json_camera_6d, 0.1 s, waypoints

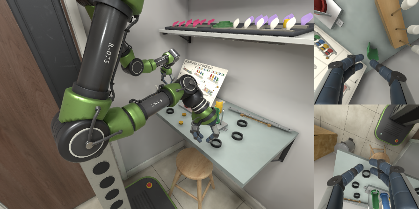R 190 137 611, 17 83 54, -85 -15 51, 13, tips 0 -16 146, 12 14 147, -12 14 147. L 92 -170 1220, 20 79 59, -93 -3 35, 13, tips 0 16 145, 12 -15 146, -12 -15 146. Base. Camera 1484, -8 -85 -52
{"right": {"position": [0.190, 0.137, 0.611], "rotation": [-0.497, 0.544, -0.676, -0.850, -0.149, 0.505], "gripper": 0.013, "thumb": [0.000, -0.016, 0.146], "index": [0.012, 0.014, 0.147], "middle": [-0.012, 0.014, 0.147]}, "left": {"position": [0.092, -0.170, 1.220], "rotation": [-0.296, 0.617, -0.729, -0.935, -0.030, 0.354], "gripper": 0.013, "thumb": [0.000, 0.016, 0.145], "index": [0.012, -0.015, 0.146], "middle": [-0.012, -0.015, 0.146]}, "base": [0.000, 0.000, 0.000]}

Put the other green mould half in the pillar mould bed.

{"right": {"position": [0.191, 0.137, 0.610], "rotation": [-0.497, 0.545, -0.675, -0.850, -0.149, 0.505], "gripper": 0.012, "thumb": [0.000, -0.016, 0.146], "index": [0.012, 0.013, 0.146], "middle": [-0.012, 0.014, 0.146]}, "left": {"position": [0.087, -0.172, 1.228], "rotation": [-0.226, 0.630, -0.743, -0.955, 0.008, 0.298], "gripper": 0.013, "thumb": [0.000, 0.016, 0.145], "index": [0.012, -0.014, 0.146], "middle": [-0.012, -0.014, 0.146]}, "base": [0.000, 0.000, 0.000]}
